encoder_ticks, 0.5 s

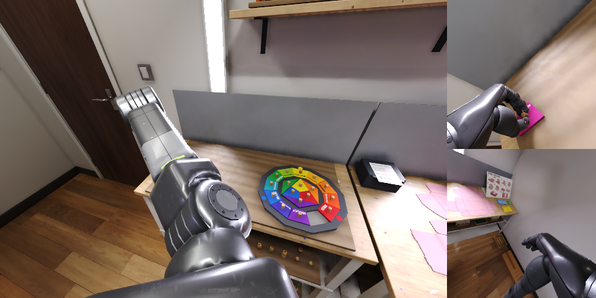R joints 19 128 27 91 125 -90 17, 313 -385 552, 0 0 -100, 100 0 0, 96, tips 15 -12 123, 21 106 124, 4 106 125, -13 107 122, -28 104 102. L joints 58 118 -139 59 42 35 87, -83 824 40, 0 0 -100, -62 -79 0, 7, tips 15 -34 124, 24 -56 125, 7 -56 126, -10 -40 66, -21 -39 60. Torso joints 276. Base. Head 79 36. Camera 31 87 582, 12 80 -59, 98 -19 -5
2269,3505,2350,3089,3473,1025,2244,96,15,-12,123,21,106,124,4,106,125,-13,107,122,-28,104,102,2709,3392,468,2715,2524,2445,3036,7,15,-34,124,24,-56,125,7,-56,126,-10,-40,66,-21,-39,60,276,0,0,2048,2948,2453

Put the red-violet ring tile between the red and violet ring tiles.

2269,3505,2350,3089,3473,1025,2244,96,15,-12,123,21,106,124,4,106,125,-13,107,122,-28,104,102,2648,3413,524,2748,2519,2443,3048,2,15,-37,124,24,-54,125,7,-54,125,-10,-40,63,-21,-39,58,276,0,0,2048,2948,2453
